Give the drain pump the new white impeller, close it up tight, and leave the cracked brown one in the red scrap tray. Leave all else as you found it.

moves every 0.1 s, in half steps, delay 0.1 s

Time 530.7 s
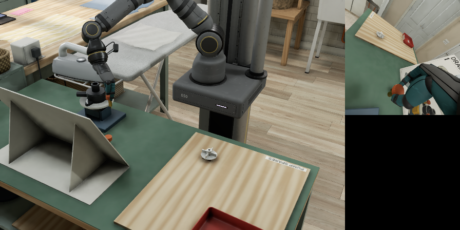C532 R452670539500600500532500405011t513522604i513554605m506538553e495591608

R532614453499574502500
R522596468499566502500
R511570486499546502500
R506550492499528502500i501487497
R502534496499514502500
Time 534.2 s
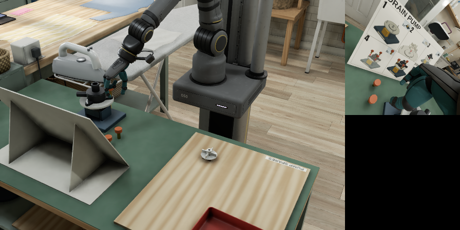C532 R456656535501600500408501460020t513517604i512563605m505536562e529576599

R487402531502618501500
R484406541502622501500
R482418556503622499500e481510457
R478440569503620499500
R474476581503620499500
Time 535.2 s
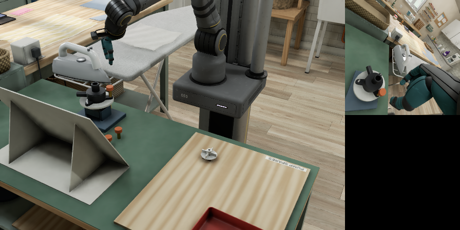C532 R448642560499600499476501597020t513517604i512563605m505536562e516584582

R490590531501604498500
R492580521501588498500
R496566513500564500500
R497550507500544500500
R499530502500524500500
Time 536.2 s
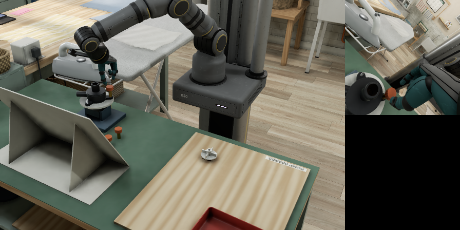C532 R446662566500600500549500587020t513517604i512563605m505536562e503595575

R499532502500520500500t500501500i500499500
R499532502t500503500i500498500
R500526500t500508499i500493499m500500498
R500518500t500501500i500499500m501500500
R500510500t500497500m500500501
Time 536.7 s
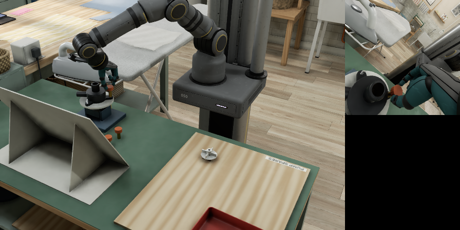C532 R446668566500600500557500582012t513522604i513557605m505536561e501598574

Ri500503501m500500501
hold
hold
Rt500502500i500497500
Rt500505501i500494500
hold
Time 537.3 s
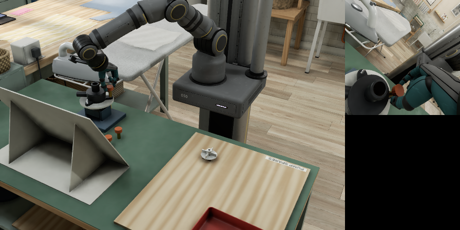C532 R446669566500600500557500582015t513520604i513558606m505536562e501598574

Rt500504500i500494500
R498500499500498500500t500502499i500498499
R498500499500494500500t501508498i501492498m500500499
R500500500500476500500t501515496i502486495m500500497
R500500500500452500500t502518495i503482494
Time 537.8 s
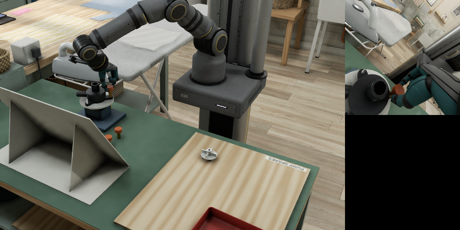C532 R446669566500600500554500584011t513523604i513555605m505536561e502597574

R500500500500416500500t501517495m500500497
R500498500500390500500t501518494m500500497
R499498502500372500500i502482494
R499498502500366500500m500500497
R499498502500364500500
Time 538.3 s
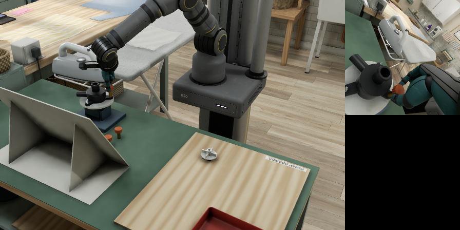C532 R446669566500600500490500600010t513523604i514554605m505537557e510590576

R500498500500364500500
R500500500500364500500m500500498
R500500500500364500500
R502500501500364500500
R501500503499368502500m500501498
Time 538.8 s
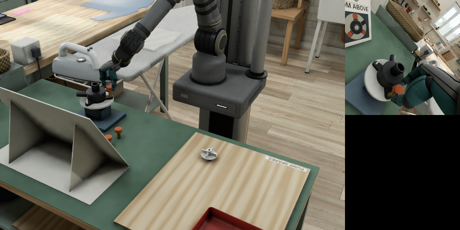C532 R446669566501600500411500545010t514523604i513554605m505537554e523579591

R501500503499394502500
R501498503499424502500
R499500502500448500500
R499500502498456499500
R499500502499458497500t499517495
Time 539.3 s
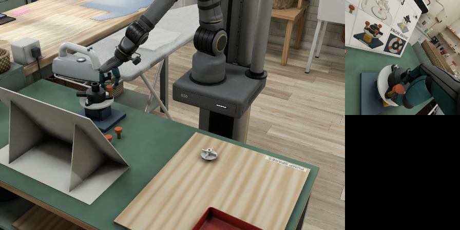C532 R446669565500600500403500477010t514523604i513555605m505538553e528576602

R498500504500458500500
R498500504500458500500
R498500504500456500500
R499500502498454499500
R497500501498452499500
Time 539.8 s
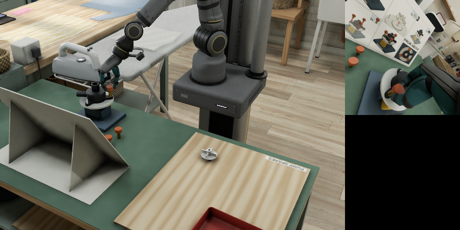C532 R446669566500600501415500448010t514524604i513555605m505538553e526576603

R498498499498452499500
R498498499498446499500
R498498499498422499500e455510505
R497498501498396499500
R497498501498374499500
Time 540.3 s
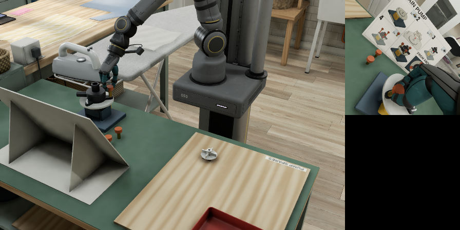C532 R446669566500600501450501414010t513523604i513555605m505538553e520577604

R497498501498366499500
R498500499498364499500
R497500501499364497500t499516495i503481493
R498500499499364497500
R497498501501364498500
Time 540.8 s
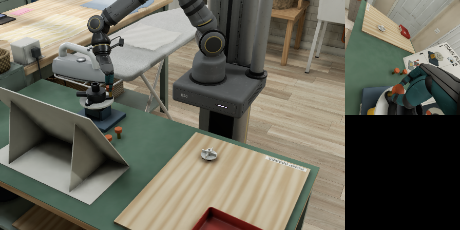C532 R446669566499600500545500411010t513523604i513555605m505538553e500587602

R497498501500364500500
R498498499500368500500
R498498499501386498500
R498498499501412498500
R498498499501446498500
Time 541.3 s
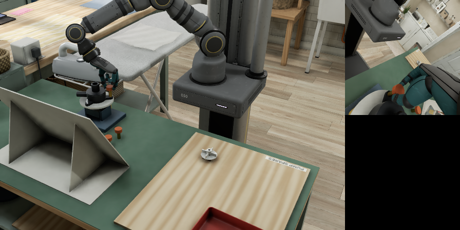C532 R446669566500600500596500473010t513523604i513555605m505538553e490596597

hold
hold
hold
Rt500513497i503486496
R498500499500506500500t500504499i501495499
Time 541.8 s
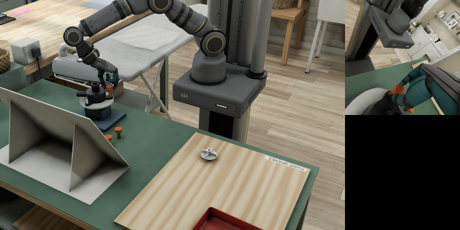C532 R446669566500600500600500490010t512523604i513555605m505538553e488599594

R498500499500524500500t500499500i500501500
R498500499500550500500t500499500i499501500
R500498500500584500500t500498500i499501500
R500498500500610500500t500498500i499502500
R500498500500628500500t500496500i500503500
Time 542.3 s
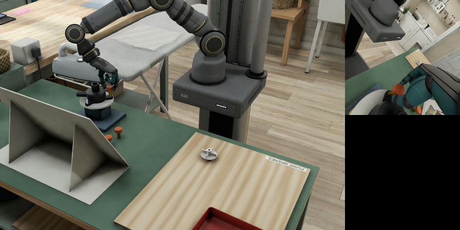C532 R446669566500600500587500451014t512521604i512558606m505538553e491595598

R498498499498634499500t500497500
R497498501498638499500m500499503
R499498502498638499500m500499506
R499500502500638500500t501500500m500499507
R500500500500636500500m500500505
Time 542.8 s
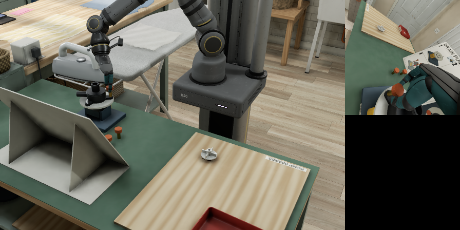C532 R446669566500600500516500401018t512518604i512560606m505536557e503584603

R500500500500634500500m500500504
R500498500500630500500m500500502
R500498500499606502500m500500502
R500498500499578502500
R500500500502556501500
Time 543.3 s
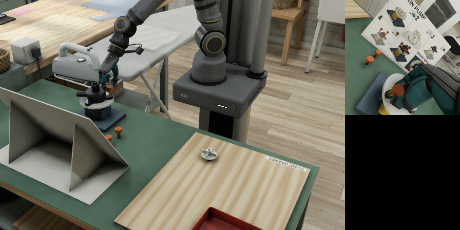C532 R446669566500600500428500431017t513518604i513560606m506536562e524576604

R498500499502548501500
R498500499500546500500
R498498499500546500500
R498500499500546500500
R499500497500544500500
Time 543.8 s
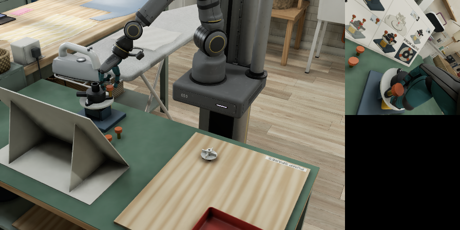C532 R446669566501600500409501459017t513518604i513560606m506536562e527576603

R499500497500544500500
R498498499500544500500
R497498501499544502500
R497498501499546502500
R497500501500568500500
